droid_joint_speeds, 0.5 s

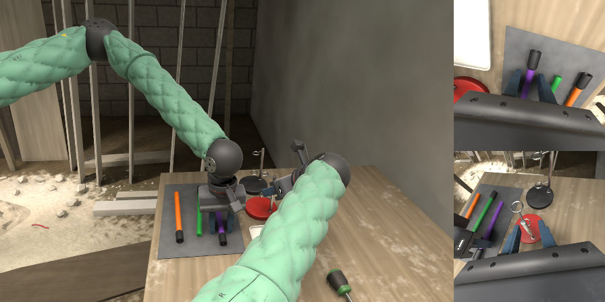R joints 87 9 -86 54 130 -71 108, 949 187 87, -25 70 -67, 94 34 0, 36. L joints 113 33 -125 100 105 -66 142, 799 146 17, 0 0 -100, -99 11 0, 34. Torso joints 538. Camera 663 -417 560, 22 85 -48, 97 -23 3

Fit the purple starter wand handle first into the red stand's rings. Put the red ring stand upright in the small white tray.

[0.00, 0.00, 0.01, 0.01, 0.00, 0.00, 0.00, 1.00, 0.00, 0.00, 0.00, 0.00, 0.00, 0.00, 0.00, 1.00, 0.000]
